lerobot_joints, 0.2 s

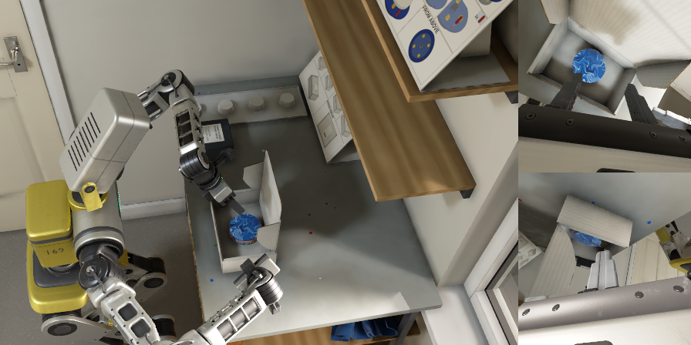R joints 114 68 -110 100 -39 71 -101, 424 -214 933, -3 71 -70, -84 -40 -37, 0. L joints 117 11 -88 103 -92 89 -68, 418 -39 993, 48 -6 -87, 27 -94 21, 66. Torso joints 274. Base. Camera 197 -1030 2433, 17 59 -79, 97 -23 4
{"right_j1.pos": 114.0, "right_j2.pos": 67.8, "right_j3.pos": -110.4, "right_j4.pos": 99.7, "right_j5.pos": -39.0, "right_j6.pos": 70.7, "right_j7.pos": -100.5, "right_grip.pos": 0, "left_j1.pos": 116.6, "left_j2.pos": 11.3, "left_j3.pos": -87.6, "left_j4.pos": 103.3, "left_j5.pos": -91.9, "left_j6.pos": 89.1, "left_j7.pos": -68.2, "left_grip.pos": 60, "t1.pos": 273.8, "forward.pos": 0.0, "left.pos": 0.0, "turn_left.pos": 0.0}

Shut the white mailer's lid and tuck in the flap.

{"right_j1.pos": 107.1, "right_j2.pos": 62.8, "right_j3.pos": -109.5, "right_j4.pos": 87.8, "right_j5.pos": -27.1, "right_j6.pos": 72.8, "right_j7.pos": -99.3, "right_grip.pos": 0, "left_j1.pos": 117.5, "left_j2.pos": 9.6, "left_j3.pos": -81.6, "left_j4.pos": 88.8, "left_j5.pos": -84.2, "left_j6.pos": 90.0, "left_j7.pos": -66.6, "left_grip.pos": 60, "t1.pos": 273.8, "forward.pos": 0.0, "left.pos": 0.1, "turn_left.pos": 0.0}
